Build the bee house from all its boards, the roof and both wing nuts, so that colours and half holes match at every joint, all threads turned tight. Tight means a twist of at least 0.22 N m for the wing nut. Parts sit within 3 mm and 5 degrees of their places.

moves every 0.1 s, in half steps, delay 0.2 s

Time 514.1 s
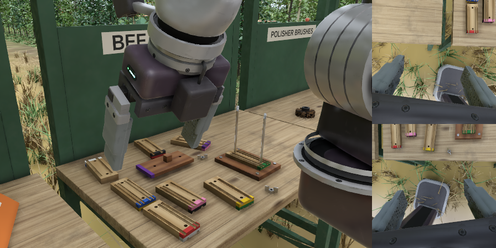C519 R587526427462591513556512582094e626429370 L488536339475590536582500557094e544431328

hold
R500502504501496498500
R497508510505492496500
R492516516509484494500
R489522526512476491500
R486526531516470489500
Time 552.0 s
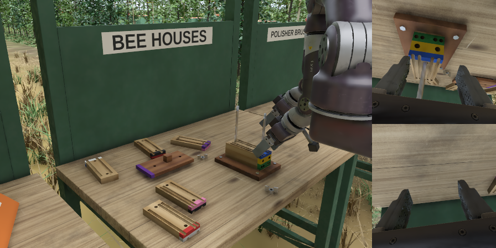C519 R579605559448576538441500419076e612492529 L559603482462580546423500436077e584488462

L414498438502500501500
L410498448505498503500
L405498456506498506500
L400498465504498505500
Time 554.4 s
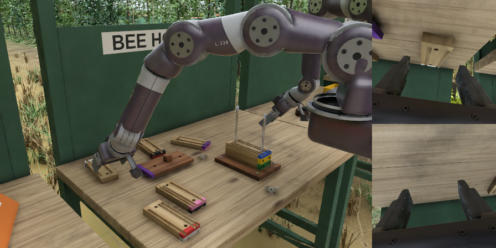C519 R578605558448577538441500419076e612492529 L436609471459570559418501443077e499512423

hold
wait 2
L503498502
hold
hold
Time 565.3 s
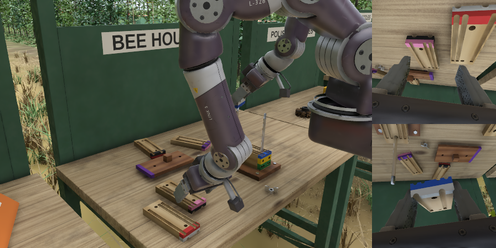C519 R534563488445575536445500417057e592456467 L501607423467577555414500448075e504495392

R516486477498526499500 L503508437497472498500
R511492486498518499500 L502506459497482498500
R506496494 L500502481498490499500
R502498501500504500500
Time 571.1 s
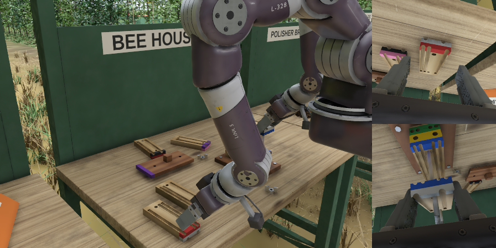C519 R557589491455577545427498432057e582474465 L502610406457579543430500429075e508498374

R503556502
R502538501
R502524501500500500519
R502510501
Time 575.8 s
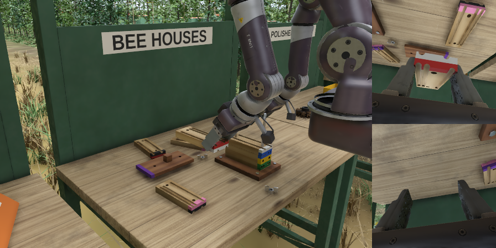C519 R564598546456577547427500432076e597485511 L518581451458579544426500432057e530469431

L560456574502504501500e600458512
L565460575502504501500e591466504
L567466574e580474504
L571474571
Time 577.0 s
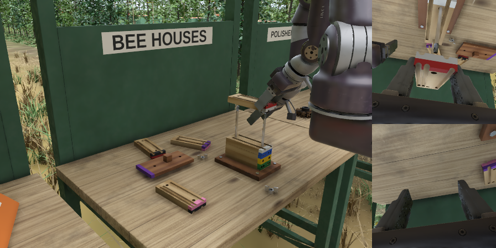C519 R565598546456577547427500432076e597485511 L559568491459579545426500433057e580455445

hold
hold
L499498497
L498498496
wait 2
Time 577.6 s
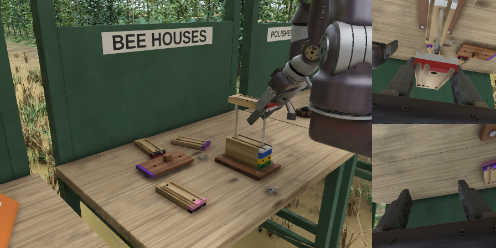C519 R565598546456577547427500432076e597485511 L559568491459580545426500433057e580455445

L499498497
hold
L501504498
L501512498
L501518498
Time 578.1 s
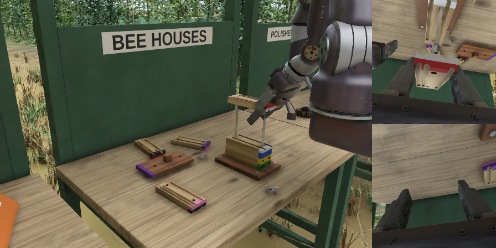C519 R565598546456577547427500432076e597485511 L559568490459580545426500433057e580455445

L501518498
L499518497
L497518498
L497516498
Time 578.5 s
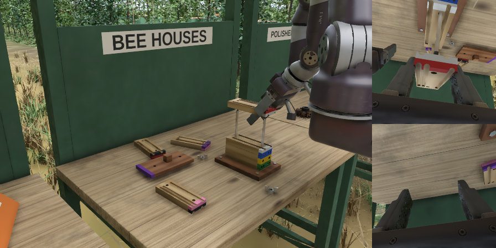C519 R565598546456577547427500432076e597485511 L559572491459580545426500433057e580458448

L497512498
L498508499
L501504498
L504502498
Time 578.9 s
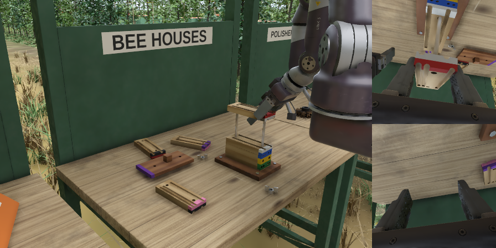C519 R565598546456577547427500432076e597485511 L559575490459579545426500433057e580462451

L508502498
L508504498500502500500
L503504499
L501502498
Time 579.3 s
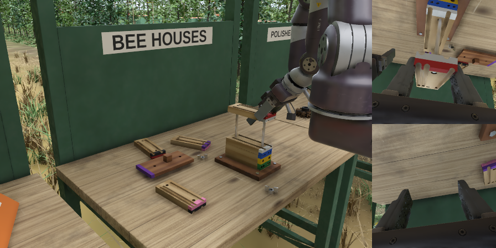C519 R564598546456577547427500432076e597485511 L559576490459579545426500433057e581462451

L501500498500500500500
hold
hold
L497514501499500497500
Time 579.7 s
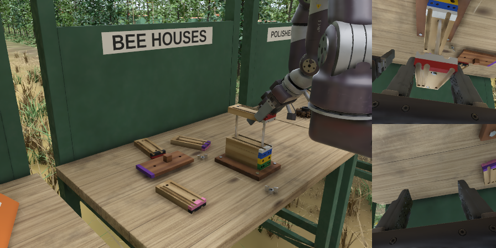C519 R565598546456577547427500432076e597485511 L559577490459579545426499433057e581463452

L495534501
L496556500498500499500
L497570501
L497574501
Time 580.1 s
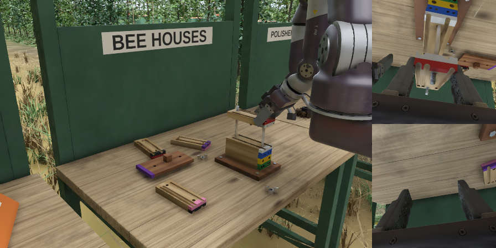C519 R565598546456577547427500432076e597485511 L559582491460580544426500433057e581466454

L499568502501500498500
L500546500
L498526499501500498519
L498512499
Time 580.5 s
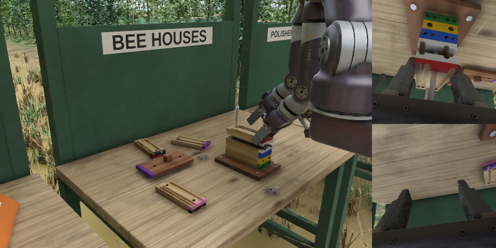C519 R565598546456577547427500432076e597485511 L559598491460581543426500433057e581481462

L500502500
hold
hold
L500498496
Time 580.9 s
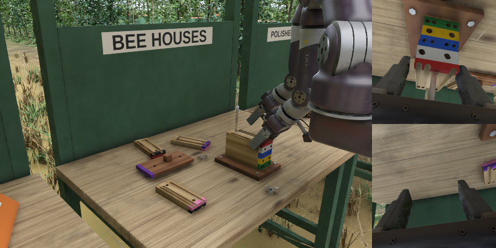C519 R565598546456577547427500432076e597485511 L558600491461581544426500433076e581485463

hold
hold
hold
L508484491
L515466483
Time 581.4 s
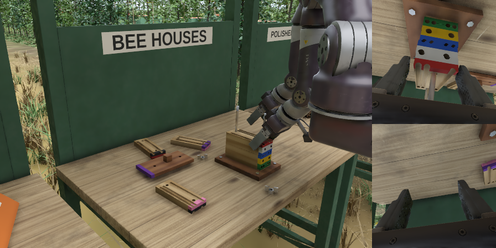C519 R565598546456577547427500432076e597485511 L558600491461581544426500433076e581485463

L507448488497502498500
L490438501492502493500
L462436519492504493500
L440436536495506497500
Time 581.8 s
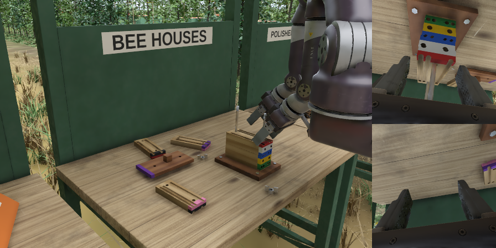C519 R565598546456577547427500432076e597485511 L560594489461581543426500433076e582478460

L428432538500506500500
L424434529503506502500
L418446516504506505500
L409462508506506506500
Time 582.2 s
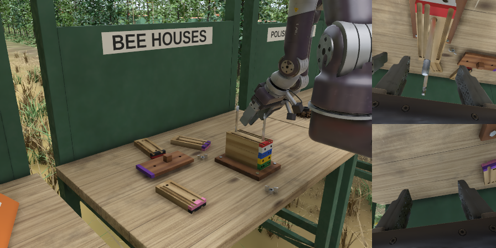C519 R564598546456577547427500432076e597485511 L549580496466584542423500436076e570464453

L404490505509508508500
L402520503509508508500
L406538508509508508500
L411548511512508507500
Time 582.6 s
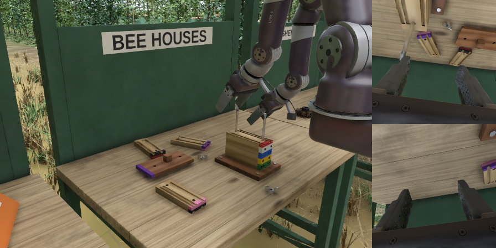C519 R565598546456577547427500432076e597485511 L529572499465581548419500441076e557461448

L415554514512508507500
L417554517510508506500
L420556519510508506500
L421558522510506506500
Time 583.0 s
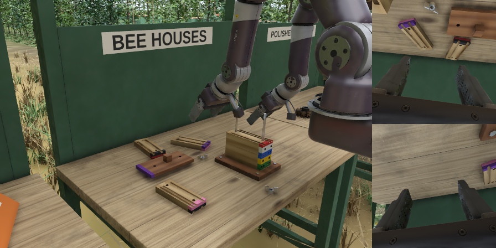C519 R565598546456577547427500432076e597485511 L509582502465575556415500447076e541473450

L424560524509504505500
L423560526
L424562524500494500500
L428560522497488498500
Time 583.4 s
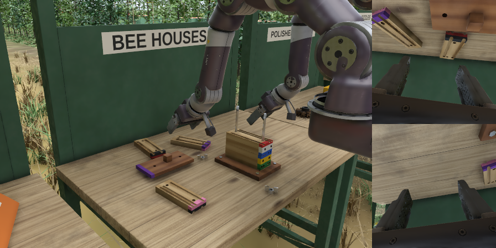C519 R564598546456577547427500432076e597485511 L490595508465570562413500451076e527490451

L447546517495488497500
L467532512495488497500
L485514505
L499504502
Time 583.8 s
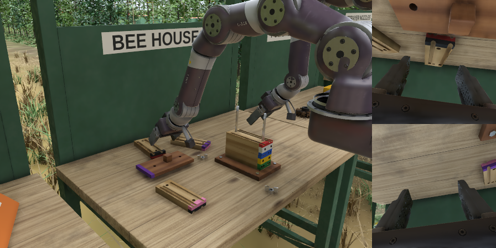C519 R564598546456577547427500432076e597485511 L475607513462572558416500446076e521506452

hold
hold
hold
hold
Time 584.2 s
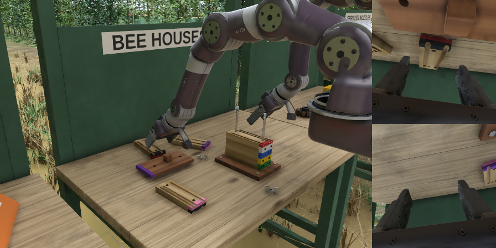C519 R565598546456577547427500432076e597485511 L472609514461573556418500443076e520509453

L504498500
L506498501
hold
hold
hold
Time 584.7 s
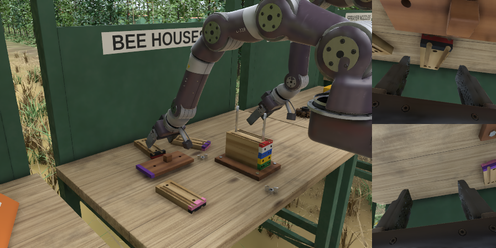C519 R564598546456577547427500432076e597485511 L473609514461573556418500443076e521509453

L496514502
L492532509
L487544518500502500500
L484548523
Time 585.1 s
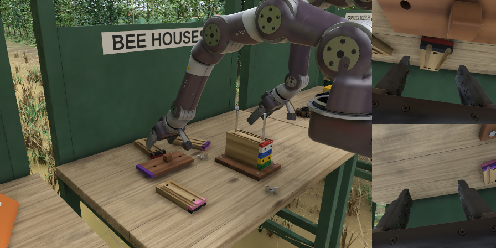C519 R565598546456577547427500432076e597485511 L472612515461573556418500443076e521511453

L487538518
L492522514
L496508507
hold
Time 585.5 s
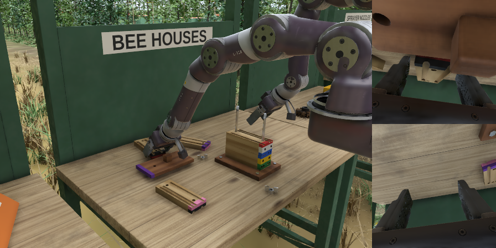C519 R564598546456577547427500432076e597485511 L469621520462573556417500444076e520524454

hold
L501498498501500498460
L501498498501500498460
L504498498500500500460
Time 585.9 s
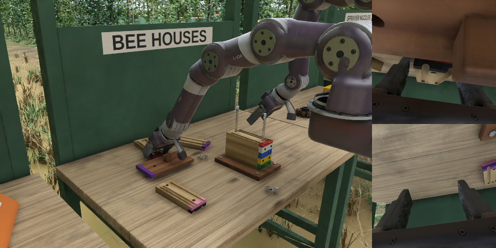C519 R565598546456577547427500432076e597485511 L468622520462573556417500444076e520526454

L504498498500500500490
L503498499500500500490
L501498498500500500490
hold
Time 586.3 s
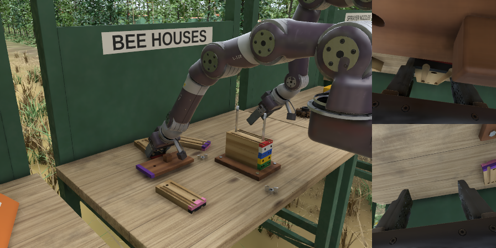C519 R564598546456577547427500432076e597485511 L468622520462573557417500444058e520526454

hold
L504498498
hold
hold
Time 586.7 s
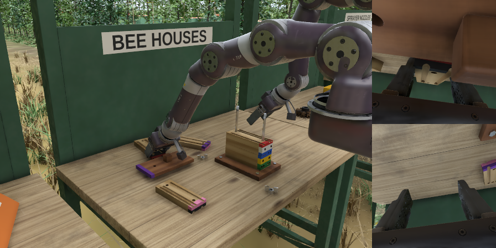C519 R565598546456577547427500432076e597485511 L468622520462573557417500444058e520526454

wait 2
L505478496502500501500
L513458494503500502500
L534440486509498508500
L557432476514496511500
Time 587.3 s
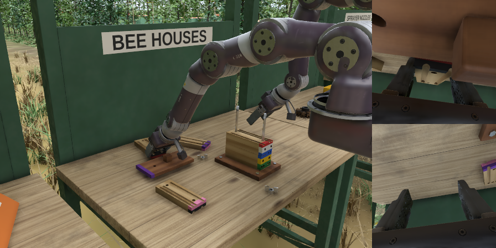C519 R564598546456577547427500432076e597485511 L469621520462573557417500444058e520524454

L569426472514496511500
L574426470509496508500
L576428471505494503500
L579430473503496502500
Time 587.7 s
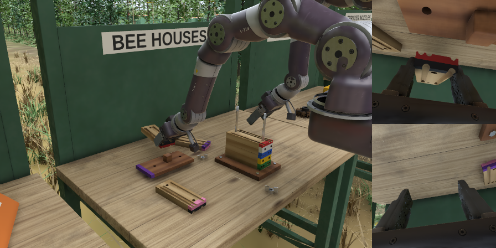C519 R565598546456577547427500432076e597485511 L479607515456565562418500442058e525508454

L581434474502496501500
L581436474500496500500
L583436475498496499500
L586438475497494498500
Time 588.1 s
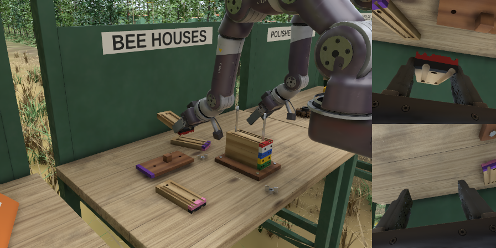C519 R564598546456577547427500432076e597485511 L496592509453562562421500439058e536490454

L589442477497494498500
L590446475498496496500
L593450475496496495500
L596452474496494495500
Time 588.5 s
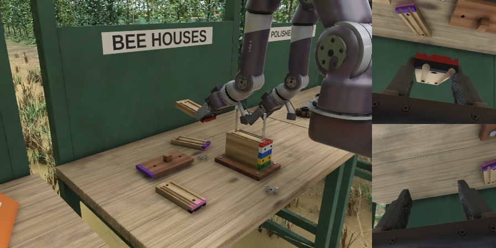C519 R565598546456577547427500432076e597485511 L515579503451564559423500436058e551475452

L598460473495494497500
L601466473495496497500
L601480473496498495500
L597492472494498494500
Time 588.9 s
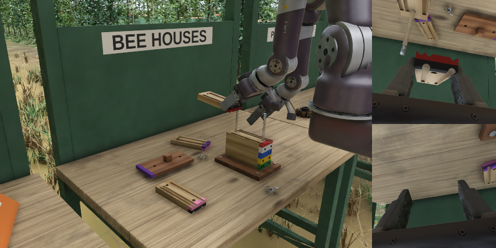C519 R565598546456577547427500432076e597485511 L535569498450568555426500433058e567463448

L577502477494500494500
L554508484495504492500
L527506491
L509502496
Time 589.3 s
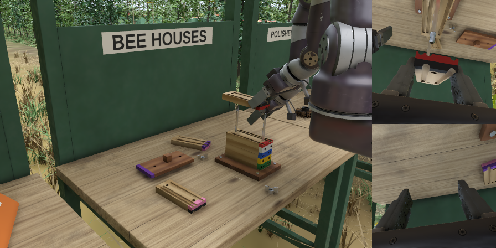C519 R565598546456577547427500432076e597485511 L555567492452571551427499432058e581459444

hold
hold
hold
hold
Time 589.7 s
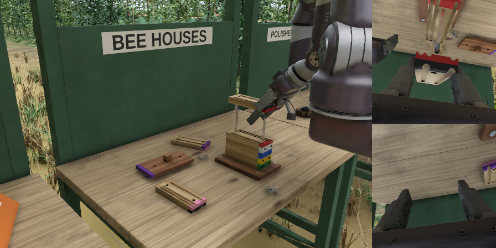C519 R565598546456577547427500432076e597485511 L559568491454573551426500433058e582459444

L499496497
hold
L500498496
hold
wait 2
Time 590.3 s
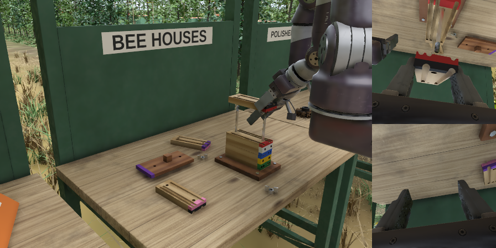C519 R565598546456577547427500432076e597485511 L559568491454573551426500433058e582459444

L500508500
L500516500500498500500
Re501500498 L500518500e506516525
L501518498
L498518496
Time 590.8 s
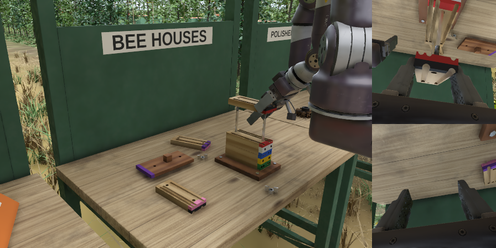C519 R565598546456577547427500432076e597485511 L559570491454573550426500432058e582460445

L495518497
L497514498502498501500
L498510499
L501506498
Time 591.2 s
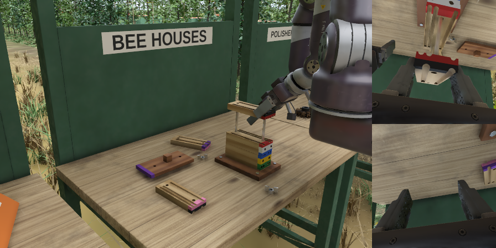C519 R565598546456577547427500432076e597485511 L558574491454573550426500432058e583464450

L504502498500500500500
L507502497
L509502496
L505502499
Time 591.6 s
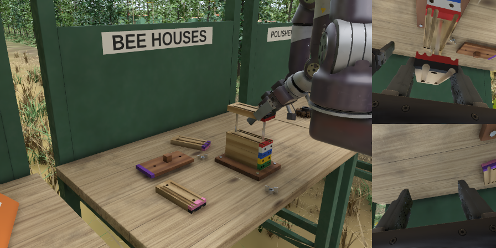C519 R565598546456577547427500432076e597485511 L558575491453573550427500432058e584465451

L501502498
L501500498
hold
hold
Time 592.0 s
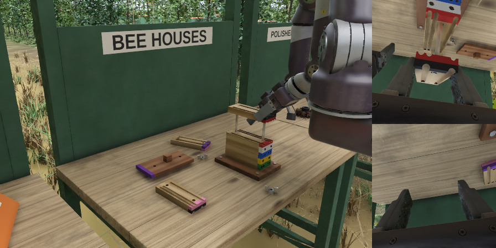C519 R564598546456577547427500432076e597485511 L559577491453573550427500432058e584466451

L497512501498500499500
L495526501498500496500
L497544501
L497556501
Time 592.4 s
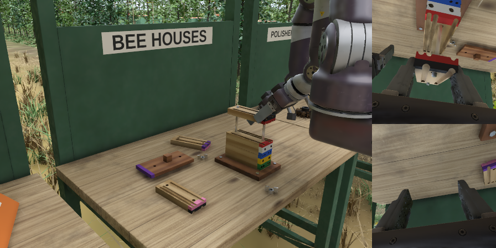C519 R565598546456577547427500432076e597485511 L558579491454574549427500432058e584467452

L497560501
L497552501
L497536501
L498520499500500500518
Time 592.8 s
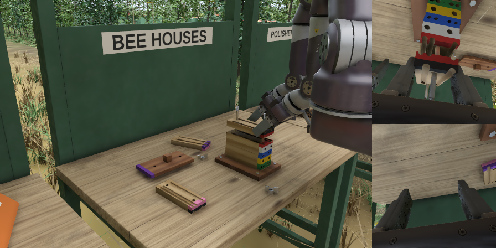C519 R565598546456577547427500432076e597485511 L558591491454574549427500432058e584478458

L498508499
hold
L499498497
hold
